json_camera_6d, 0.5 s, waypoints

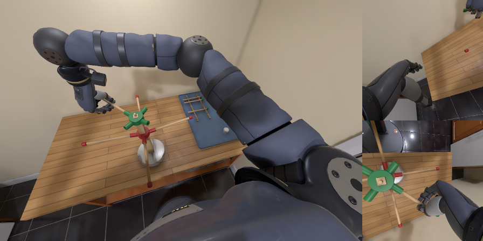R -272 -63 466, 18 -1 98, -48 87 9, 5, tips 14 36 125, 21 56 124, 4 56 124, -10 40 66, -22 39 60. L -519 131 243, 0 62 78, 42 71 -57, 96, tips 15 12 123, 21 -106 124, 4 -106 125, -13 -107 122, -28 -104 102. Base. Camera 666, 0 -62 -78
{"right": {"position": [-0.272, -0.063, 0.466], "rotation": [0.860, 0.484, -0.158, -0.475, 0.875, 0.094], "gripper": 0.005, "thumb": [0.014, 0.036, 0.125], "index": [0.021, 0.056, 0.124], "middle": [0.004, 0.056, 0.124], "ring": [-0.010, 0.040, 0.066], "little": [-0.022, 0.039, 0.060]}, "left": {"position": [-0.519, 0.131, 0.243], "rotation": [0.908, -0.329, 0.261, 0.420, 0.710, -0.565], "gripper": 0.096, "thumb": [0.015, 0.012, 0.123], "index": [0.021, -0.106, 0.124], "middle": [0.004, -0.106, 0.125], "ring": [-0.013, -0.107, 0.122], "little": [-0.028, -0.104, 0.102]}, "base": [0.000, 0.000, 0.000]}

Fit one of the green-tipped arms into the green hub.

{"right": {"position": [-0.261, -0.057, 0.464], "rotation": [0.864, 0.480, -0.151, -0.470, 0.877, 0.098], "gripper": 0.000, "thumb": [0.014, 0.047, 0.122], "index": [0.021, 0.051, 0.123], "middle": [0.004, 0.051, 0.122], "ring": [-0.010, 0.040, 0.066], "little": [-0.021, 0.039, 0.059]}, "left": {"position": [-0.518, 0.131, 0.242], "rotation": [0.907, -0.329, 0.262, 0.420, 0.710, -0.565], "gripper": 0.096, "thumb": [0.015, 0.012, 0.123], "index": [0.021, -0.106, 0.124], "middle": [0.004, -0.106, 0.125], "ring": [-0.013, -0.107, 0.122], "little": [-0.028, -0.104, 0.102]}, "base": [0.000, 0.000, -0.001]}
